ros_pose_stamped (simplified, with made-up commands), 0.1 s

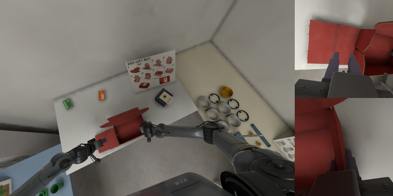R 342 -29 26, 36 8 -93, 10 -99 -4, 13. L 306 285 129, 25 -25 -93, 9 -96 28, 24. Base. Camera 213 -17 966, 35 -11 -93, -30 -95 0
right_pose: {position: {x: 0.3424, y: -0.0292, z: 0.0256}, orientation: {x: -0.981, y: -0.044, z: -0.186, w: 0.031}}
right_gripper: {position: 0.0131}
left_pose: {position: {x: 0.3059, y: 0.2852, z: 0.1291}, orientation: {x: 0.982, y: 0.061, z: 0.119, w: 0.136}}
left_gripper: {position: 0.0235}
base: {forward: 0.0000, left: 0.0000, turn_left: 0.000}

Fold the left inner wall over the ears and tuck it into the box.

right_pose: {position: {x: 0.3433, y: -0.0300, z: 0.0256}, orientation: {x: -0.980, y: -0.040, z: -0.189, w: 0.053}}
right_gripper: {position: 0.0064}
left_pose: {position: {x: 0.3066, y: 0.3368, z: 0.1347}, orientation: {x: 0.973, y: 0.071, z: 0.139, w: 0.170}}
left_gripper: {position: 0.0285}
